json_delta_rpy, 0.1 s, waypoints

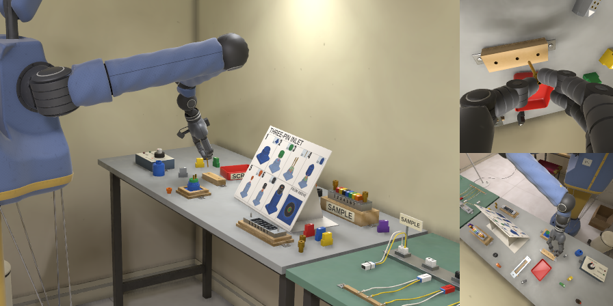R 839 -45 115, 46 8 -88, 30 93 24, 6, tips 0 -8 176, 15 10 175, -15 30 178. Camera -1013 -2245 859, 65 72 -25, 75 -66 1

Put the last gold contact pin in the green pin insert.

{"arm": {"position": {"x": -9.0, "y": -4.5, "z": 2.6}, "rotation": {"roll": -8.3, "pitch": 1.3, "yaw": 12.1}, "grip": 0.00, "thumb": {"thumb_x": 0.0, "thumb_y": 5.9, "thumb_z": -2.4}, "index": {"index_x": 0.0, "index_y": -7.3, "index_z": -2.8}, "middle": {"middle_x": 0.0, "middle_y": -1.2, "middle_z": 0.3}}}
